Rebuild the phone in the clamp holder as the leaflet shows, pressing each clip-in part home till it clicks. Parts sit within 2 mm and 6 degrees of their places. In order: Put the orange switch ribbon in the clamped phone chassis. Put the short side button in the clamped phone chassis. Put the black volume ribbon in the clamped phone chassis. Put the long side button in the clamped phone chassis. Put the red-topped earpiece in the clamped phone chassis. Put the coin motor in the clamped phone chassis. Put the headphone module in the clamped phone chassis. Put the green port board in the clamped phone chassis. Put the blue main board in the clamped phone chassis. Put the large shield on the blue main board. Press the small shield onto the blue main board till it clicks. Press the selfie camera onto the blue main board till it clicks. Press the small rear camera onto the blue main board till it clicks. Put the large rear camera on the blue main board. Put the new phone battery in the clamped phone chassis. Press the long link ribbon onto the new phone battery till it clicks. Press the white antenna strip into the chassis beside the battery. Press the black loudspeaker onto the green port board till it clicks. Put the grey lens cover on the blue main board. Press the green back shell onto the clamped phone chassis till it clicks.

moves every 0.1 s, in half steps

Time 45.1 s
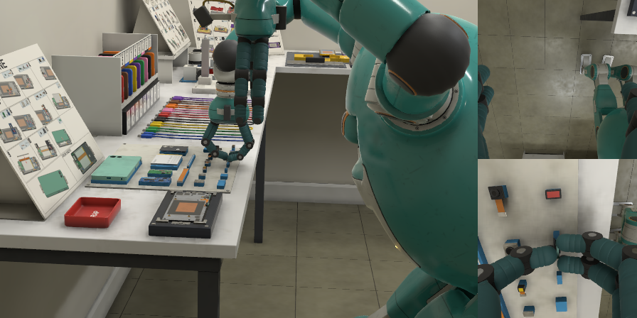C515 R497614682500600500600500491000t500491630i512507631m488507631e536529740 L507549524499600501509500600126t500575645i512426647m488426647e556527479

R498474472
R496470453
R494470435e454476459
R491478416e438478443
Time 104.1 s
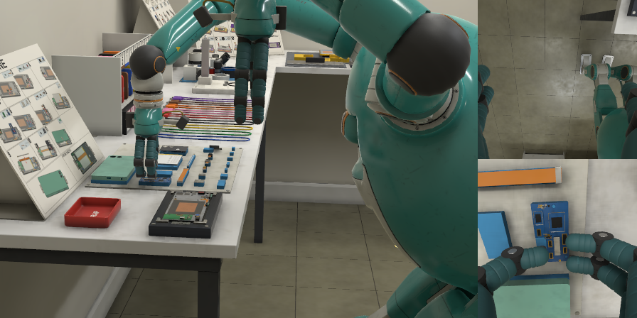C515 R457614646501600499492499400015t500484629i512515631m488515631e502524696 L507550524499600501509500600126t500575645i512426647m488426647e556527479

R500506500
R500508500
R500508500
R500508500
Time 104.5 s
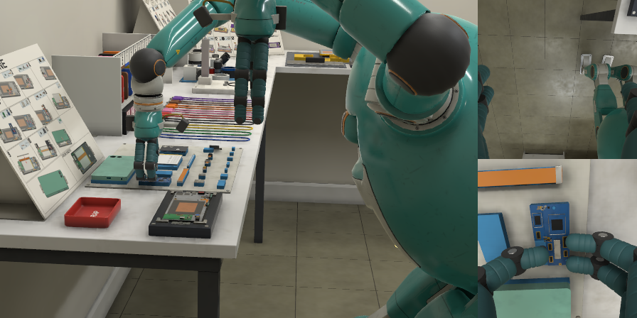C515 R457616646502600499492499400015t500484629i512515631m488515631e502524695 L507550524499600501509500600126t500575645i512426647m488426647e556527479

R500506500
hold
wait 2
Rt500505500i500495500m500495500
hold
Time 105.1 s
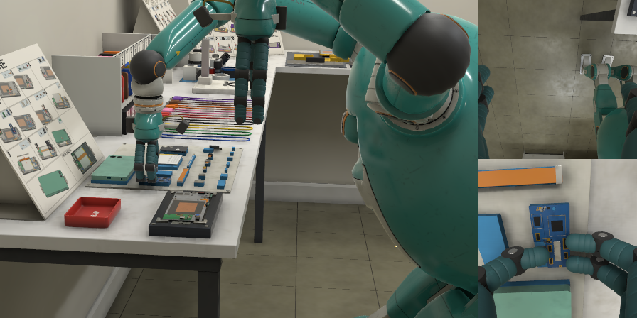C515 R457616646502600499492499400013t500485629i512515631m488514631e502525695 L507550524499600501509500600126t500575645i512426647m488426647e556527479

Ri500494499m500495500
Rt500503500i500494499m500495500
Rt500503500i500495500m500495500
Rt500503500i500495500m500495500
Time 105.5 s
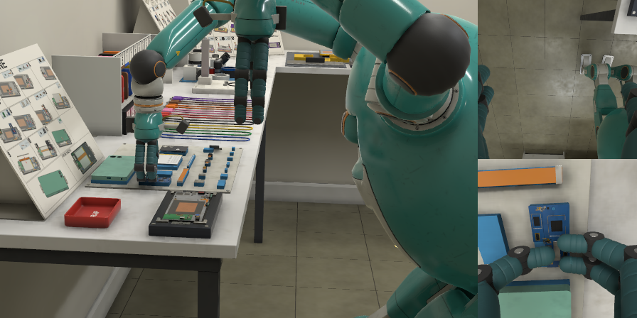C515 R457616646502600499492499400002t500489629i512508630m488509631e502525695 L507550524499600501509500600126t500575645i512426647m488426647e556527479

Rt500504500m500496500
Rt500501499i500499499m500499499
Rt500502498i500498498m500499498
hold
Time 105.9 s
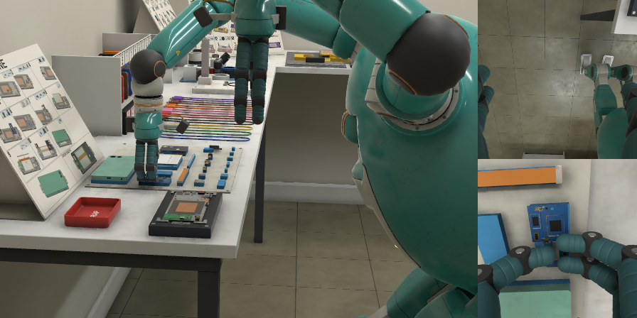C515 R457616646501600499492499400000t500490630i512507631m488507631e502525695 L507550524499600501509500600126t500575645i512426647m488426647e556527479

Rt500504498i500496498m500497499
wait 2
R499496498e502490495
R499490498
R503482492
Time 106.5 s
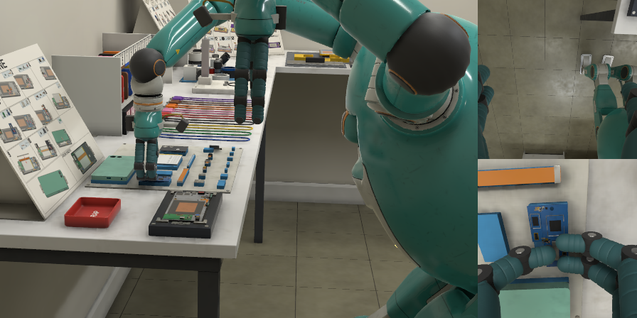C515 R457615646501600499492499400000t500490630i512507631m488507631e502523695 L507549524499600500509500600126t500575645i512426647m488426647e556526479

R510478484
R520470466
R530468446
R541474428
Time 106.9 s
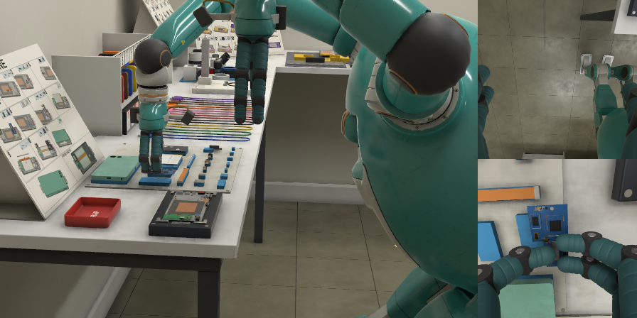C515 R461609639501600499492499400000t500490630i512507631m488507631e503519692 L507550524499600500509500600126t500575645i512426647m488426647e556526479

R548482414
R552490409497500499500
R552498409
R544504424
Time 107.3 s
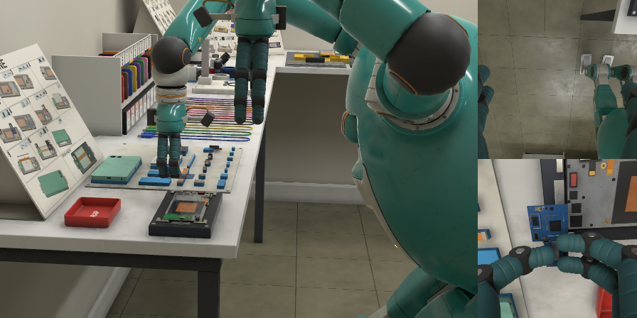C515 R472606620502600498492498400000t500490630i512507631m488507631e502516680 L507550524499600500509500600126t500575645i512426647m488426647e556526479

R534510440
R523514460
R513516476
R506514489
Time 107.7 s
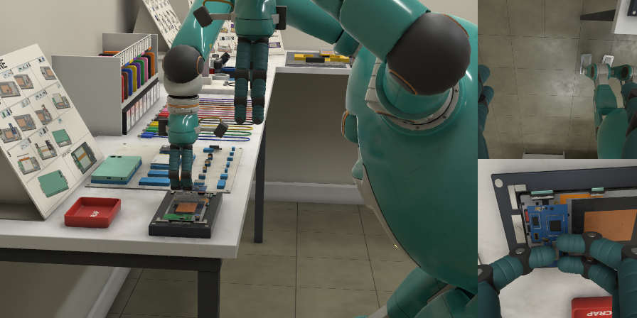C515 R478609610502600498492498400000t500490630i512507631m488507631e501516672 L507550524499600500509500600126t500575645i512426647m488426647e556526479

R501510497
hold
hold
hold
R500502500501500502500
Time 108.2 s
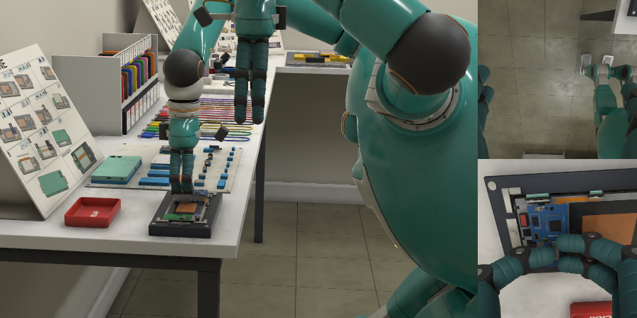C515 R478610609502600498492498400000t500490630i512507631m488507631e501517671 L507550524499600501509500600126t500575645i512426647m488426647e556526479

R500504500
R500506500503500501500
R500506500503500501500
R500504500
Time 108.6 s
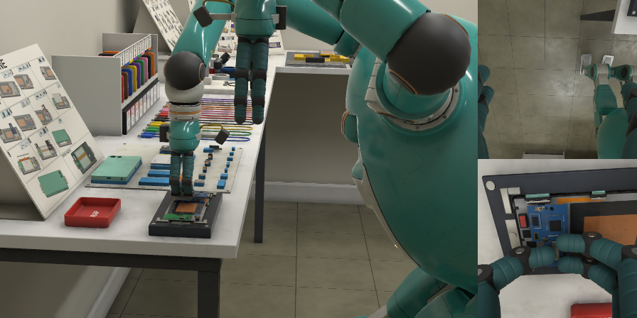C515 R478612609501600499492499400000t500490630i512507631m488507631e501517670 L507550524499600501509500600126t500575645i512426647m488426647e556526479

R500502500
R500502500
hold
hold
hold
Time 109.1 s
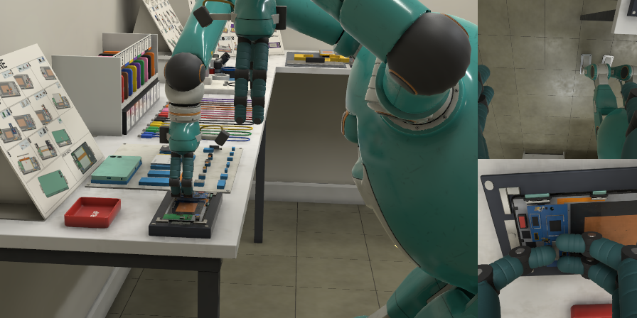C515 R478612609501600499492499400000t500490630i512507631m488507631e501517670 L507550524499600501509500600126t500575645i512426647m488426647e556526479

R499500498501500502500
hold
hold
hold
R500502500
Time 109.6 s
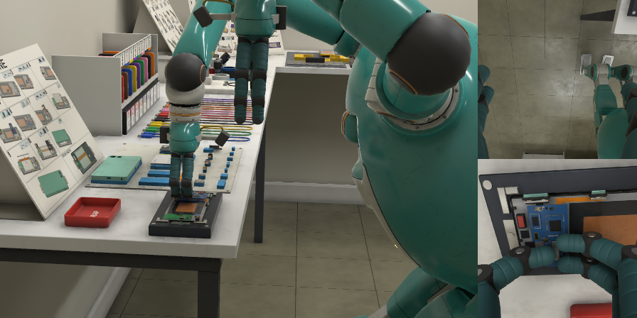C515 R478612609500600500492500400000t500490630i512507631m488507631e501517670 L507550524499600501509500600126t500575645i512426647m488426647e556526479

R500504500
R500504500
R500504500
hold
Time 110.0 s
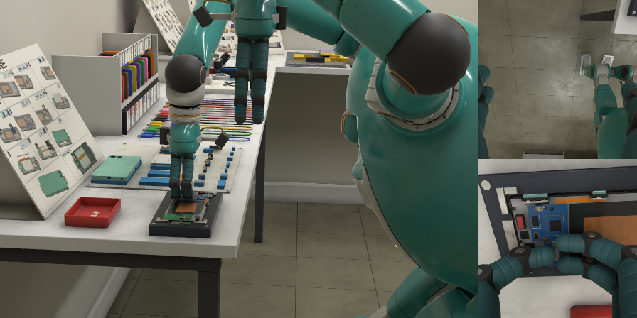C515 R478613609500600500492500400000t500490630i512507631m488507631e501518669 L507549524499600501509500600126t500575645i512426647m488426647e556526479

R500502500
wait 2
Rt500502499i500498499m500499500
Rt500500501i500499500m500499500
Rt500498500i500502500m500502500
Rt500497500i500503500m500503500
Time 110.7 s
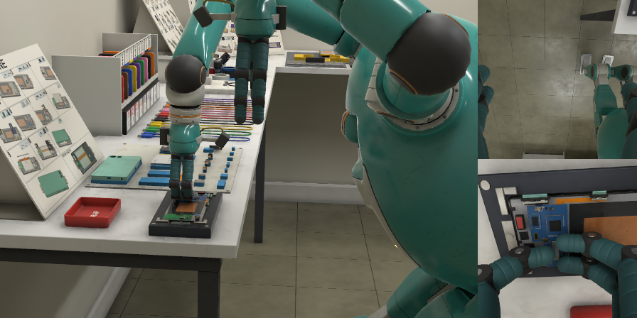C515 R478613609500600500492500400001t500489630i512507631m488507631e501518669 L507550524499600501509500600126t500575645i512426647m488426647e556526479

Rt500495500i500505500m500505500
Rt500493500i500508500m500509500
Rt500494500i500506500m500509500
Rt500495499m500508500
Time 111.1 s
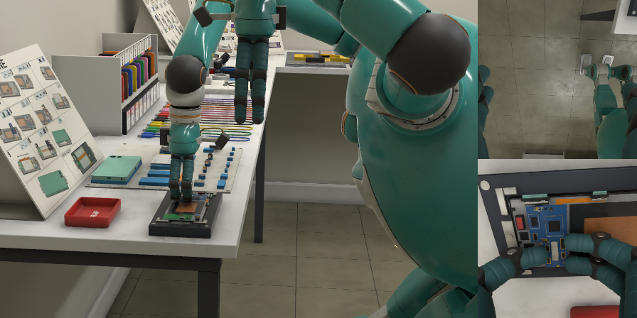C515 R478613609500600500492500400016t500482630i512514631m488515631e501518669 L507550524499600501509500600126t500575645i512426647m488426647e556526479

Rm500503500
Rt500500499m500499500
Rt500503500
R500498500i500500499m500498500
hold
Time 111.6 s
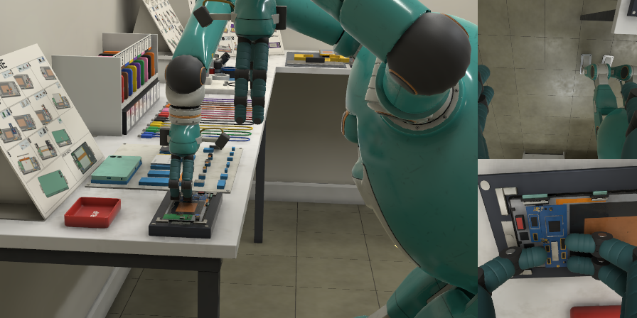C515 R478613609500600500492500400015t500483629i512515631m488516631e501518669 L507550524499600501509500600126t500575645i512426647m488426647e556526479

R500494500
R500492500
R500492500
R500492500
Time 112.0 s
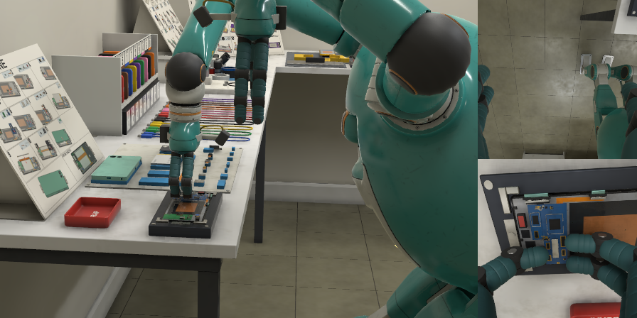C515 R478612609500600500492500400014t500484629i512515630m488515630e501517670 L507549524499600501509500600126t500575645i512426647m488426647e556526479

hold
R500496500
hold
hold
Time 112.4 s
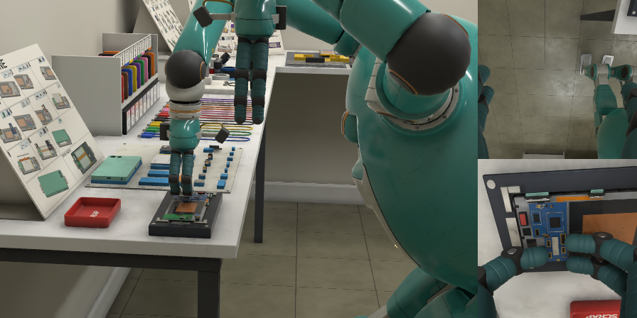C515 R478611609500600500492500400014t500484629i512515630m488515630e501517670 L507550524499600501509500600126t500575645i512426647m488426647e556526479

hold
R500496500t500496500i500504500m500504500
R499490503
R501482517t500497500
R505480540
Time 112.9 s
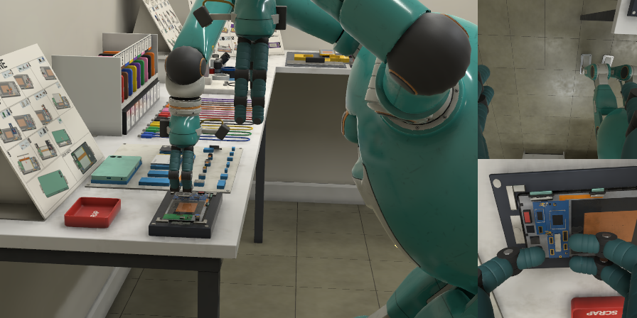C515 R478608611500600500492500400021t500480629i512518630m488519631e502515672 L507550524499600501509499600126t500575645i512426647m488426647e556526479

R510492577
R516510610499500498500
R517520622
R516524619e526498594
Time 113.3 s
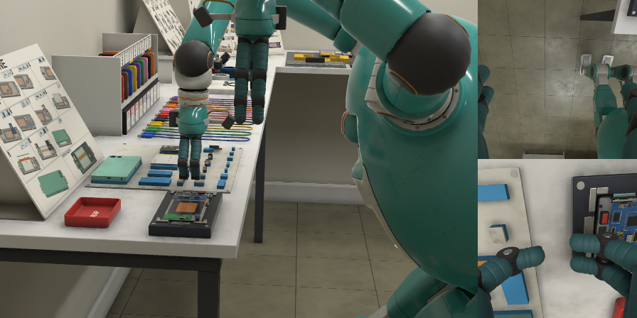C515 R481609632500600499492499400022t500480629i512519630m488519631e506512691 L507550524499600501509499600126t500575645i512426647m488426647e556526479

R513522589e523500569
R508516554e514504540
R503512525501500497500e505502515
R502510508e499502503
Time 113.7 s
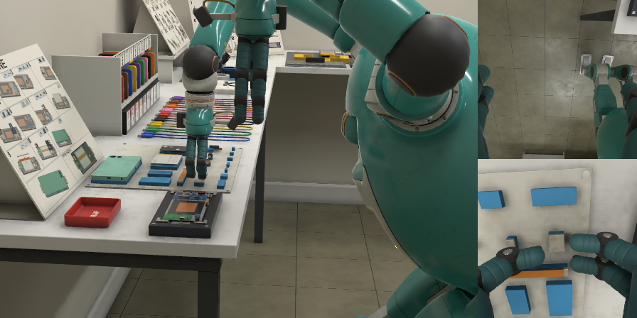C515 R483613645500600499492499400022t500480629i512519630m488519631e509513701 L507549524499600501509499600126t500575645i512426647m488426647e556527479

Re497502499
R499502498
hold
hold
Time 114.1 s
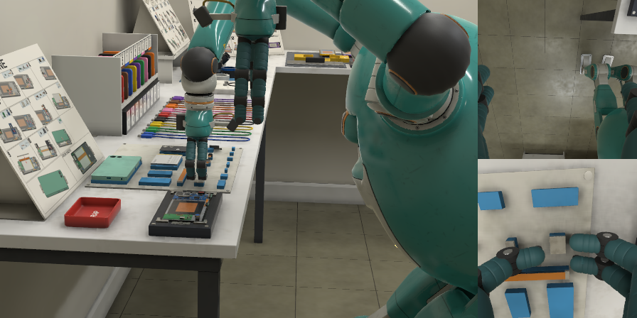C515 R483614645501600499492499400022t500480629i512519630m488519631e509513701 L507550524499600500509500600126t500575645i512426647m488426647e556526479

R500502500500502500500
R500506500
R500508500
R499508498
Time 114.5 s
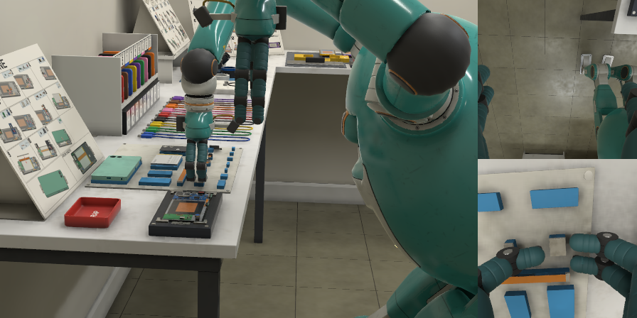C515 R483615645501600499491499400022t500480629i512519630m488519631e508513700 L507550524499600500509500600126t500575645i512426647m488426647e556526479

R499506498
R500506500
hold
hold
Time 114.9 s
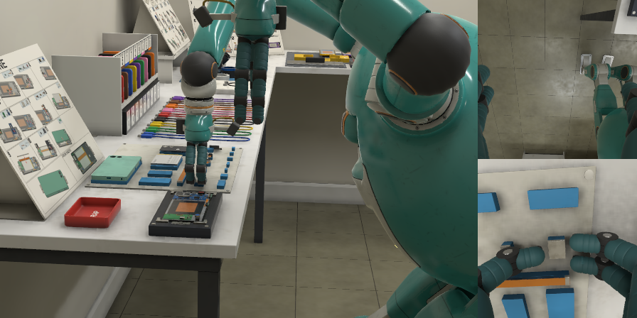C515 R483616645501600499491499400022t500480629i512519630m488519631e508514700 L507550524499600501509500600126t500575645i512426647m488426647e556526479

hold
hold
R502500499
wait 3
Rt500507500i500496500m500495500
hold
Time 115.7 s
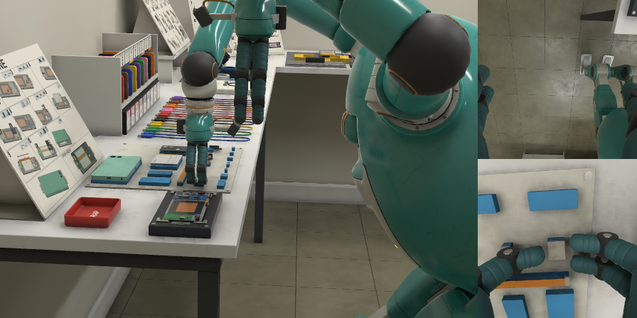C515 R483616645501600499491499400020t500481629i512518630m488518631e508514700 L507550524499600501509500600126t500575645i512426647m488426647e556526479

Ri500496500m500495500
Rt500503500i500496500m500495500
Rt500502500i500496500m500495500
Rt500498500i500496501m500500499
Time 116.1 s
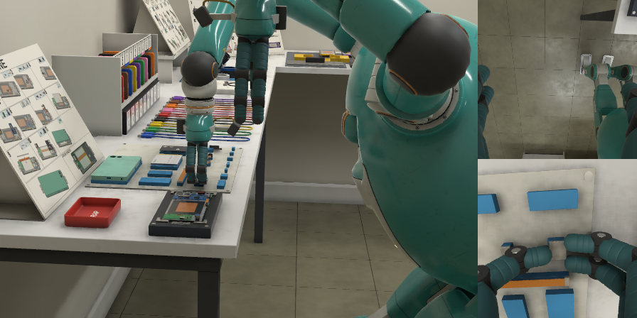C515 R483616645501600499491499400010t500486630i512514630m488514631e508514700 L507550524499600501509500600126t500575645i512426647m488426647e556526479

Rt500500499i500500499m500499499
Rt500503497i500499498m500498498
Rm500497499
Rt500504498i500498499
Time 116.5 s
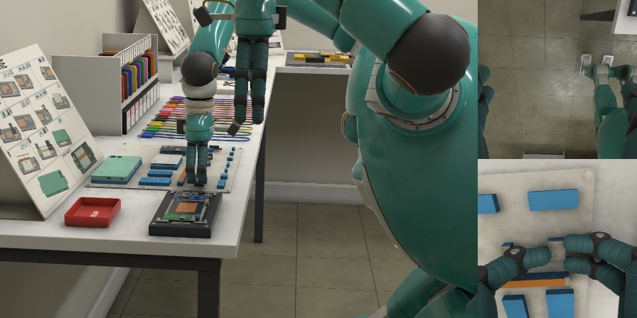C515 R483616645501600499491499400010t500486629i512513630m488513630e508514700 L507550524499600501509500600126t500575645i512426647m488426647e556526479

hold
hold
R500496500m500496499
R499490498
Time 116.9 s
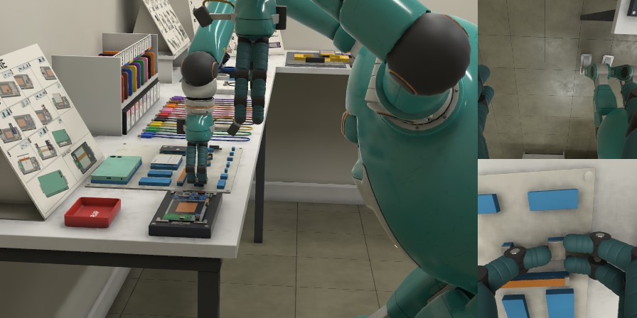C515 R483616645501600499491499400010t500486629i512513630m488513631e508514700 L507550524499600501509500600126t500575645i512426647m488426647e556526479

R500482491
R500476482
R500472467
R500468449
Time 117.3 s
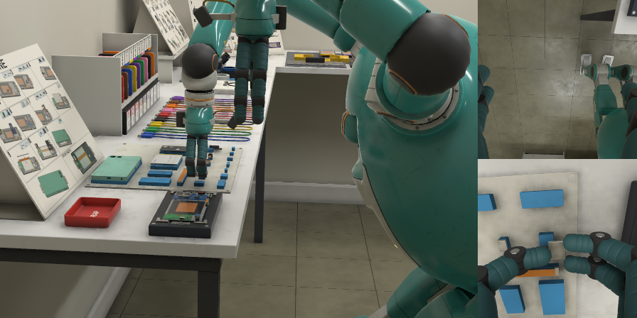C515 R483611641501600499491499400010t500486629i512513630m488513631e508512698 L507549524499600500509500600126t500575645i512426647m488426647e556526479

R502472428
R504480414
R503490408
R502498411498500501500
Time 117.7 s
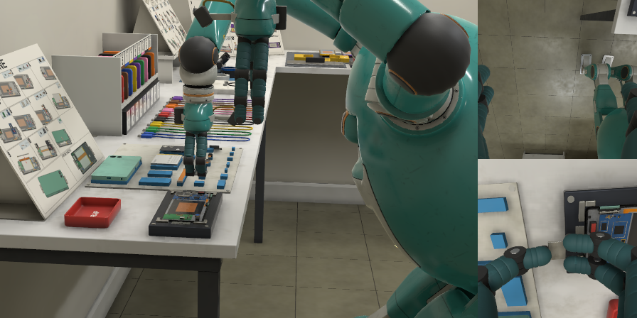C515 R484606624501600499491499400010t500486629i512513630m488513631e505511684 L507550524499600500509500600126t500575645i512426647m488426647e556526479

R503506426
R503510441
R501514460
R502516475
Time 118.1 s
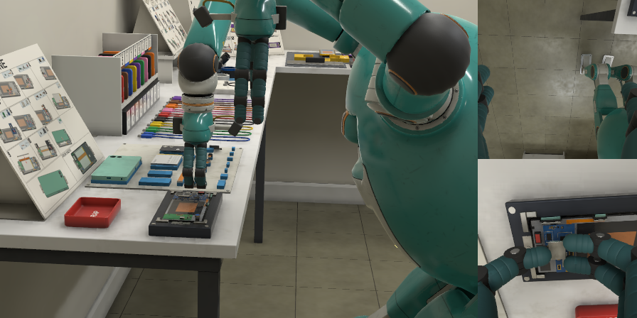C515 R484608610501600499491499400010t500486629i512513630m488513631e503513672 L507550524499600500509500600126t500575645i512426647m488426647e556526479

R499514489e499504483
R499508498500498500500
R500504500
hold
